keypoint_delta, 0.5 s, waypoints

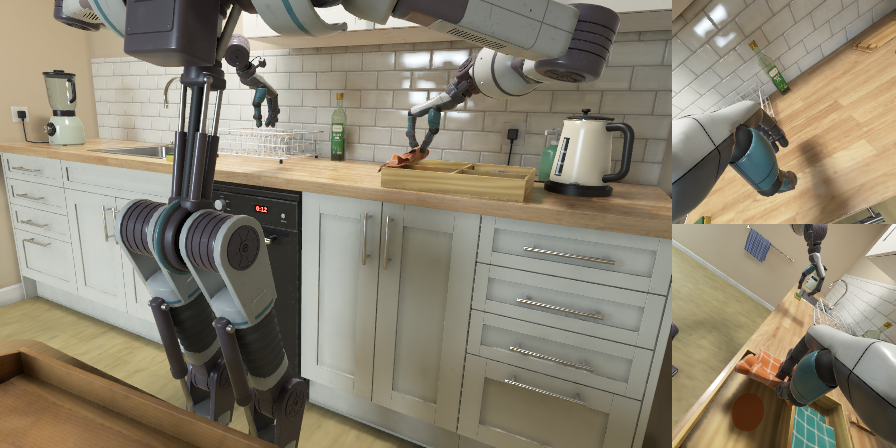R 253 99 1331, -10 99 5, -87 -11 48, 0, tips 21 45 154, 30 65 155, 6 62 155. L -248 45 1575, -1 100 0, -47 0 -88, 45, tips 21 -25 153, 30 -91 155, 6 -90 154. Base. Camera 1128, 1 25 97, 100 -3 0

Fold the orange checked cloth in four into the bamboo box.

R532522485488500506488497506t504530488i498482492m501489494 L500500500502499504498499496t500500500i500500500m500500500 B500500500
